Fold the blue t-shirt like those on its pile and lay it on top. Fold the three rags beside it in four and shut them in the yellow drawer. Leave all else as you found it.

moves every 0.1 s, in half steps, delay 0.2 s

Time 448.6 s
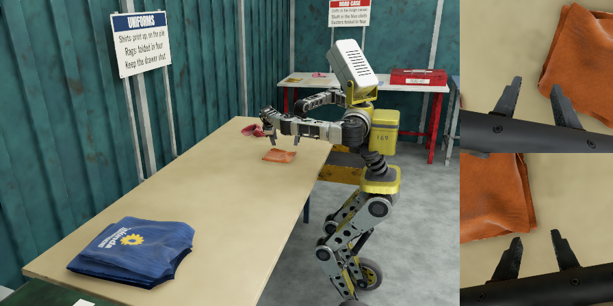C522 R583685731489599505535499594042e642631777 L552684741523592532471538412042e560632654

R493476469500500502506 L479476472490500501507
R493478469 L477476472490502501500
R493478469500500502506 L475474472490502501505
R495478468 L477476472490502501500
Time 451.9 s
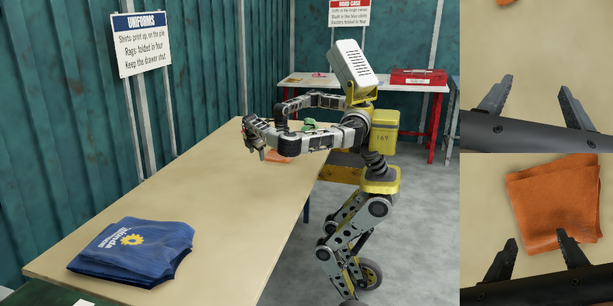C522 R555685710500600504541496591057e608631757 L522671656514591539562523425069e549626570

R483520494 L499500470501478490500
R494528497 L502500484499480490500
R498532500 L505500489499480490500
R500532500 L505500489499480488500e509496487
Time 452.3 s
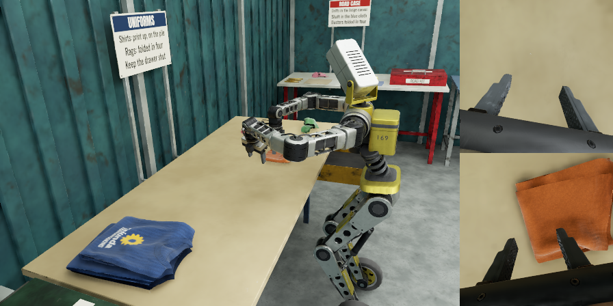C522 R551689709502600504541496591057e605633754 L522671648514589543576518437069e552627564

R500532500 L505500489499480488500e509494487
R500530500 L503500492499480490500e507494491
R500520500 L501500494499488494500
R500506500
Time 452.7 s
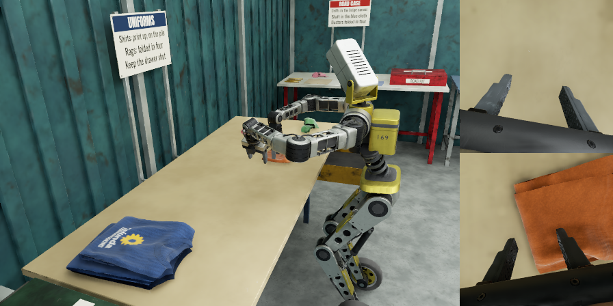C522 R551696709502600504541496591057e605637754 L523671646514589544586511450069e554626561

hold
hold
hold
R500502500
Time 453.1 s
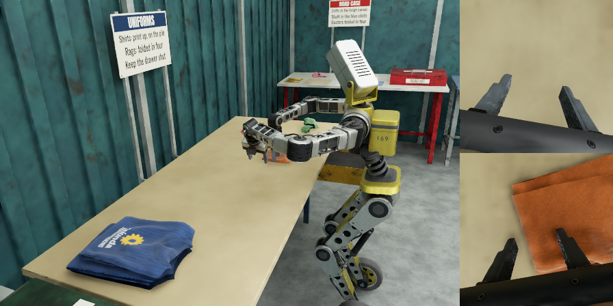C522 R551697709502600504541496591057e605637754 L523671646514589544588510453069e554626561

R500506500
R500510502
R500510500
R500510500
R500510500
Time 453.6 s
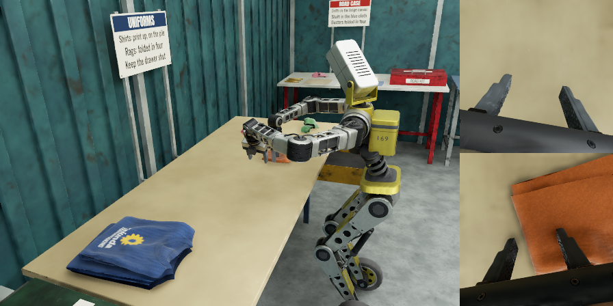C522 R551699709501600504541496591057e605638754 L523671646514589544588510453069e554626561

R502510500
R502510500
R500508502
R500510502
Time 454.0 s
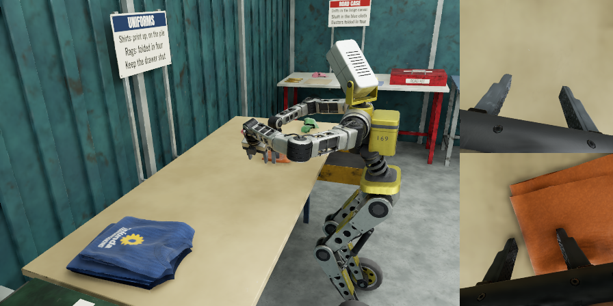C522 R551701709501600504541496591057e605639753 L523671646514589544588510453069e554626561

R500512500
hold
R500510502
R500510502500500500496
R502510504
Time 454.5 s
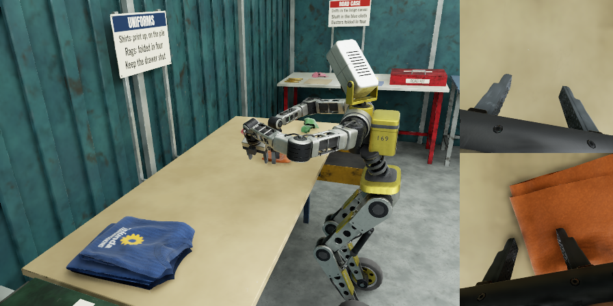C522 R551701709501600504541496591057e605639753 L523671646514589544587510453069e554626561

R502508504500500500494
R503508506
R503510506498500500497
R503508506
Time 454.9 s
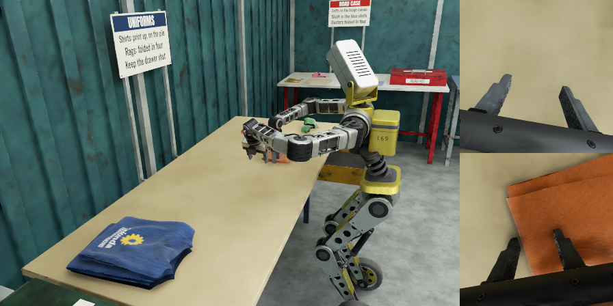C522 R551701709501600505541495591049e605639754 L523671646514589544588510453069e554626561

R503508506500500498495
R503510506
R503510506500500500497
R505510508
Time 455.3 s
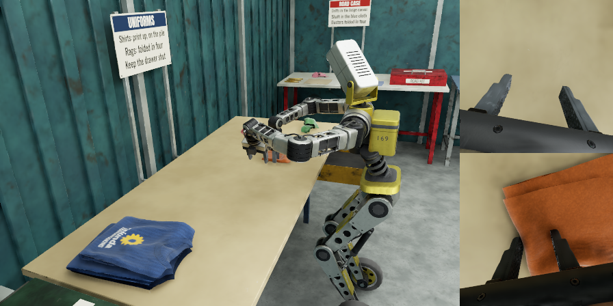C522 R551701710502600505540495591041e605639754 L523671646514589544588510453069e554626561

R505510508498500500496
hold
R503510506500500500496
R503510508
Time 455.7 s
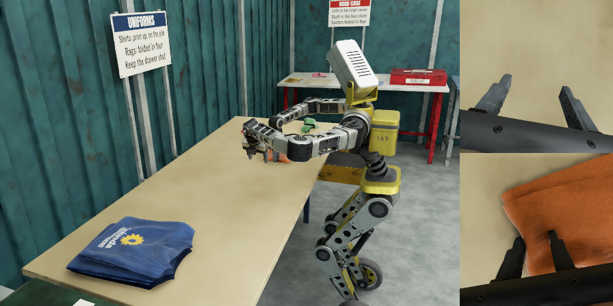C522 R552701711501600504540496591034e606639755 L523671646514589544588510453069e554626561

R503510508500502498496
R505508508
R505510506500500500497
R503510508
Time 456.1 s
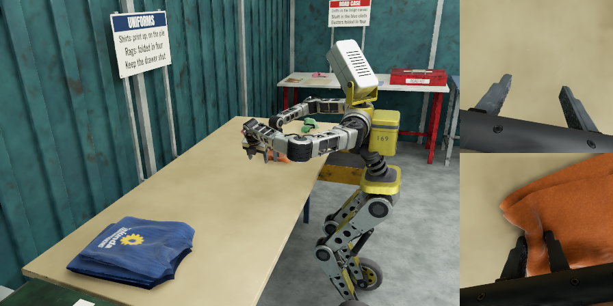C522 R552701712502600504541495591026e606639755 L523671646514589544588510453069e554626561

R503510508500500498496
R505510508
R505510506500500500496
R505510508
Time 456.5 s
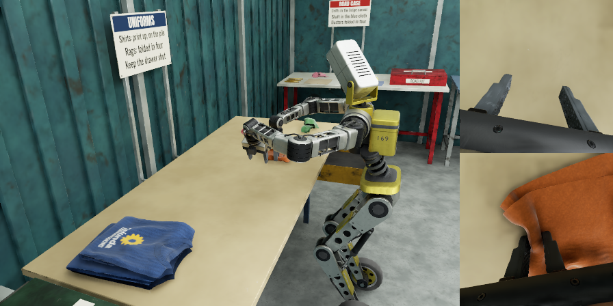C522 R552701713502600504540495591019e607639756 L523671646514589544588510453069e554626561

R503510506500500498495
R503510508
R505510508500500500493
R505510510500500500493
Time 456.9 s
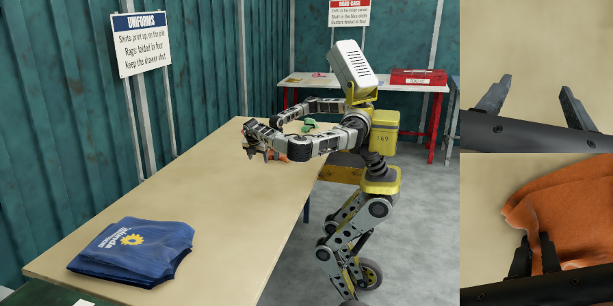C522 R553701714502600504540495591013e608639756 L523671646514588544588510453069e554626561

R505510512
R505510510
hold
hold
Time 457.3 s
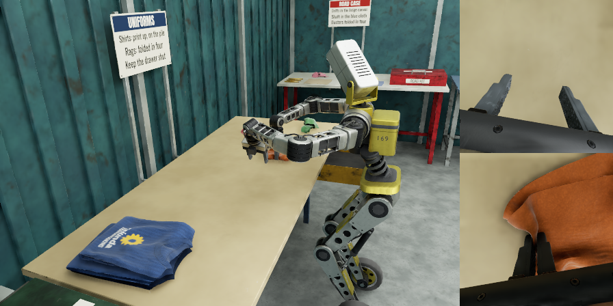C522 R553701715501600504540496591005e609639758 L523671646514589544588510453069e554626561

R504502504492502501500
R504492504486502503500
R507476509 L500500502
R509464513498500502500
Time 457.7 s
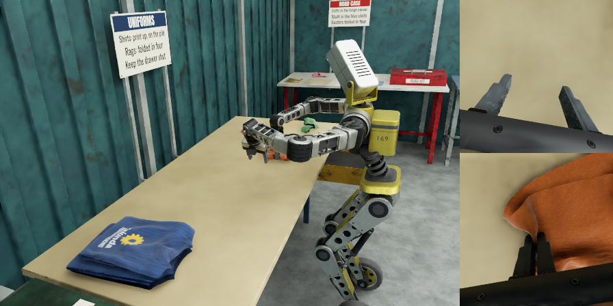C522 R554700715500600499541501591004e611640760 L523671646514589544588510453069e554626561

R510460515
R510460515502500502500
R510460517
R510460517504500502500
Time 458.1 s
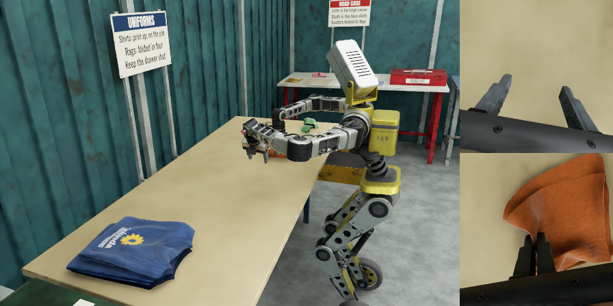C522 R556692718498600499541502591004e614636763 L523671646514589544588510453069e554626561

R510462517e511472511
R512462515
R514464517502500500500
R514466521502500502500
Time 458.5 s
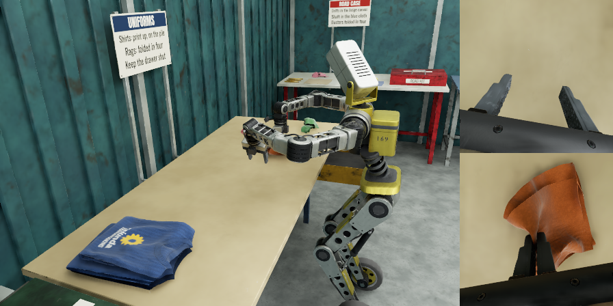C522 R558683722497600501541500591004e617631765 L523671646514589544588509453069e554627561

R516468521
R516468521
R516468521500500502500
R516468521
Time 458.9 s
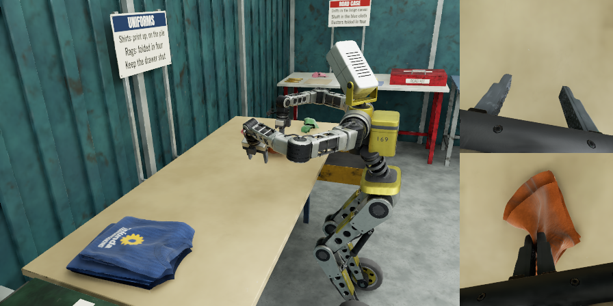C522 R562676726497600502541500591004e621628768 L523671646514588544588510453069e554627561

R516468521502500502500
R516468521
R516468521
R516470519500500502500
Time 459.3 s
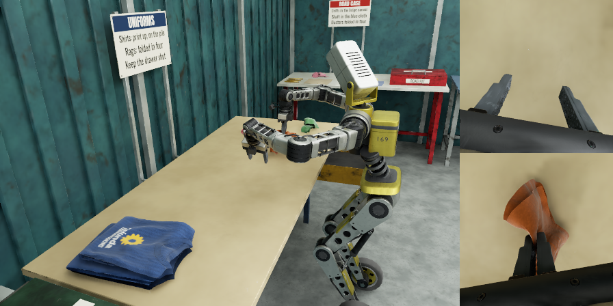C522 R565669731495600503541500591004e626625771 L523671646514588544588510453069e554627561

R511482511
hold
hold
R498500500
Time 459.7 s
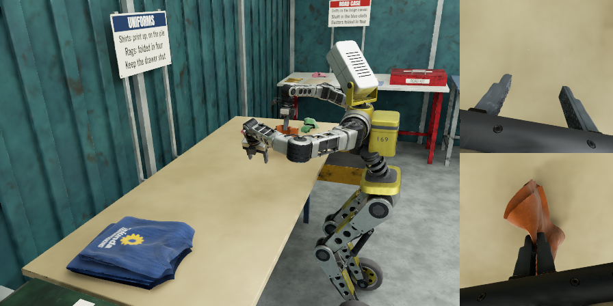C522 R568665733494600503541500591004e629624772 L523671646514589544588510453069e554627561

hold
hold
hold
hold
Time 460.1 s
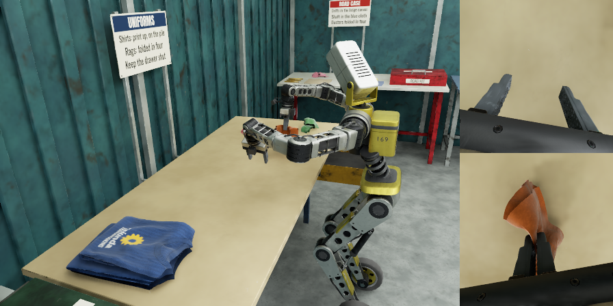C522 R567665733494600503541500591004e629624772 L523671646514589544588510453069e554627561

hold
hold
hold
hold
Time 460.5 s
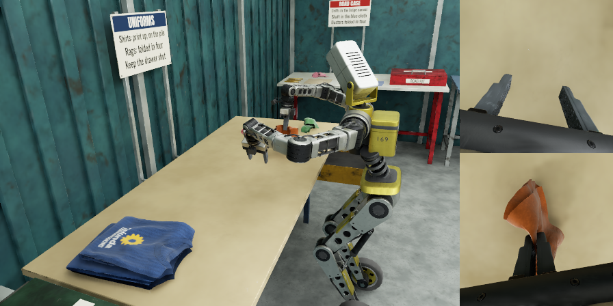C522 R567665733494600503541500591004e629624772 L523671646514589544588510453069e554627561

hold
hold
hold
hold
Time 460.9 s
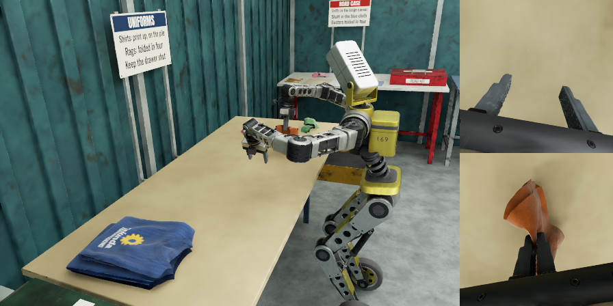C522 R567665733494600503541500591004e629624772 L523671646514589544588510453069e554627561

hold
hold
R504500504
R520498516
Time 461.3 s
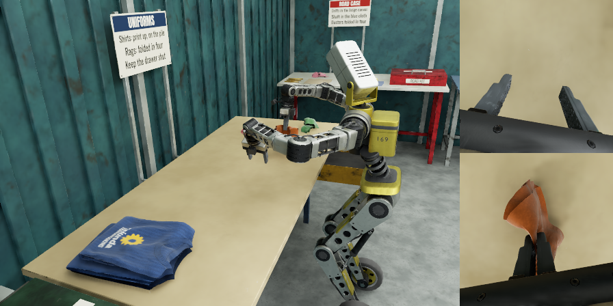C522 R567665733494600503541500591004e629624772 L523671646514589544588510453069e554627561

R537498532498500502500
R548498539498500504500
R550498541
R548498539498500502500
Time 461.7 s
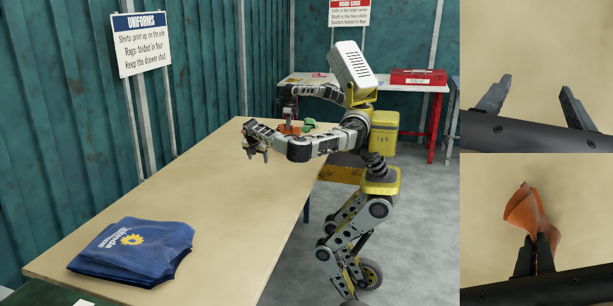C522 R574665739492600502541501591004e638625776 L523671646514589544587510453069e554627561

R548498539498498502500
R548498539498498502500
R548496539498500502500
R548496539
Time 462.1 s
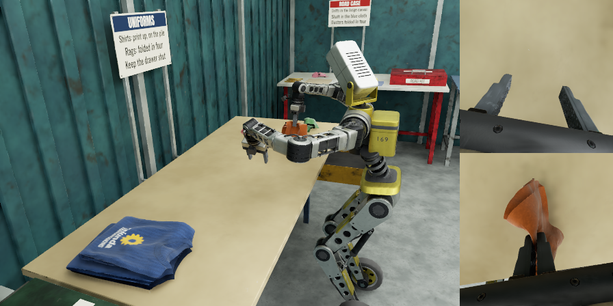C522 R585664747490600501540503592004e652626779 L523671646514588544588510453069e554627561

R548498539500500502500
R548498539498500502500
R548496541498500502500
R548496541498500502500
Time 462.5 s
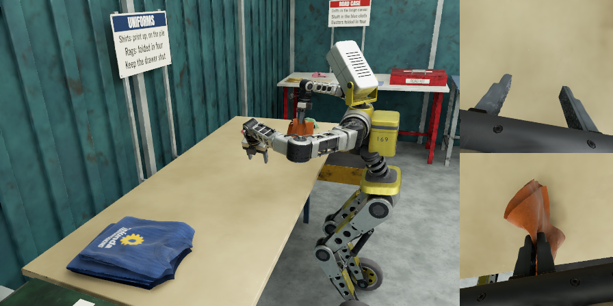C522 R595663756488599500540505591004e667628779 L523671646514588544588510453069e554627561

R546498540498500504500
R546498540
R548498539500500502500
R548496539498500502500
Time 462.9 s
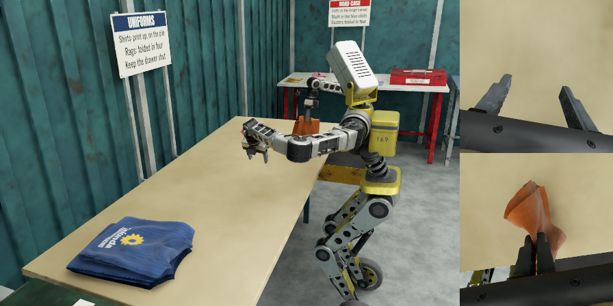C522 R606663765486599499540507591004e682629777 L523671646514588544588510453069e554627561

R548496539
R552498537
R556502533
R557502530e550508475
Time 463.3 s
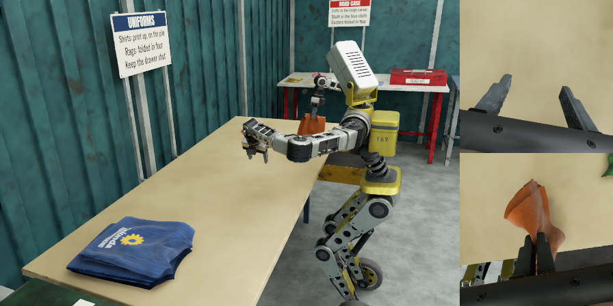C522 R616662773484599498540508591004e694629772 L523671646514588544588510453069e554627561

R557502530e546510475
R558500532500500498500e544508474
R558500532e537508470
R557502530
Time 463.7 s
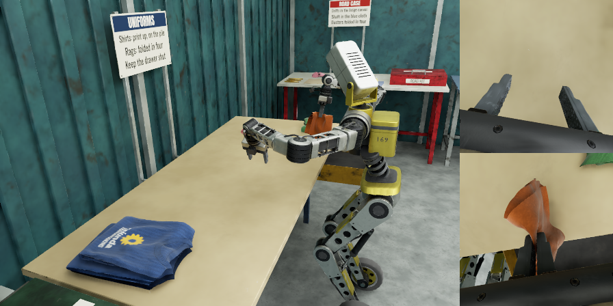C522 R629663780485599498540508591004e704631766 L523671646514588544588510453069e554627561

R557502530500500498500
R558502532
R558500532
R557502530500500498500
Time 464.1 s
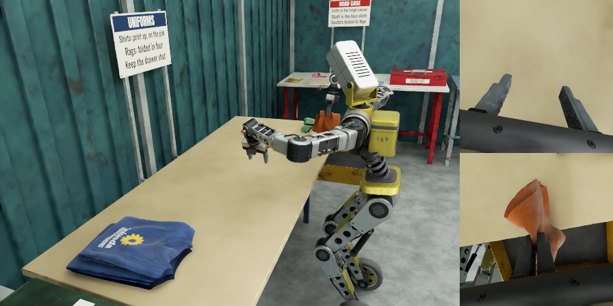C522 R641663786486599497540508591004e712632760 L523671646514589544588510453069e554627561

R557502530e524488478
R557502530e524484478
R557500530500500498500e522478474
R558500532e518482478
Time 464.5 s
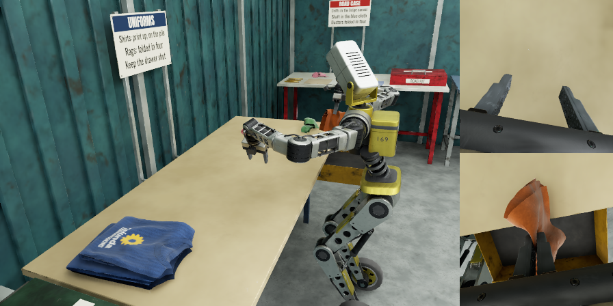C522 R654663793486599497540508591004e717631754 L523671646514588544588510453069e554626561

R557502530
R559504526500500498500
R562508520499500494500e516476476
R560508518499500494500e514476479
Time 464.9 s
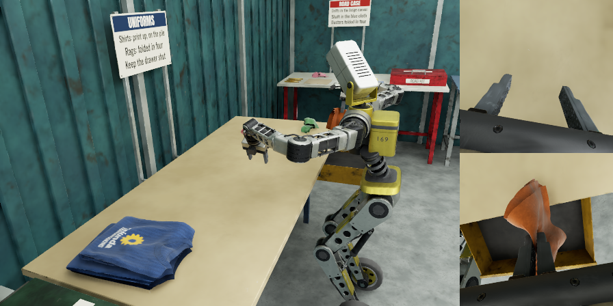C522 R667664799487599497540508591004e721628750 L523671646514589544588510453069e554626561

R560506516501500494500e512486481
R560508518501500494500e511498485
R562510518e509500487
R560508518500500496500
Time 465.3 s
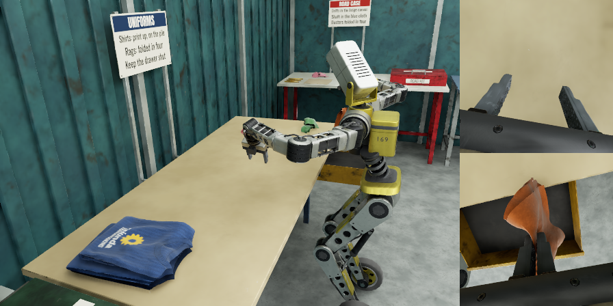C522 R680666803492600497540506591004e723625746 L523671646514589544588510453069e554626561

R558512516501500494500
R537532512501500494500
R519554510503502494500
R509564509503502494500
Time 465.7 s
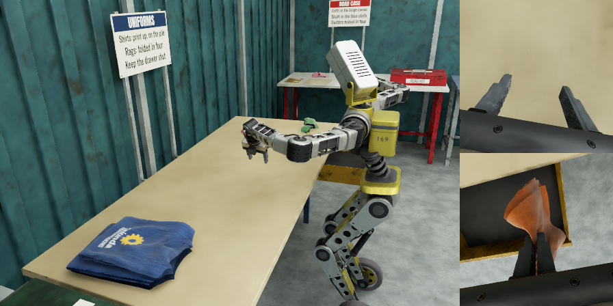C522 R691669806495600497540505591004e725625744 L523671646514589544588510453069e554626561

R507564509504500496500
R507564509504500496500
R507564509504500496500
R505560506
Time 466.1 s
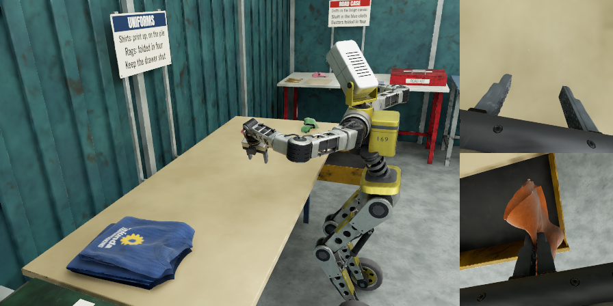C522 R693684809499600499541501591004e725627744 L523671646514589544588510453069e554626561

R502556502
R502554502e498518504
R500552502
R500552502
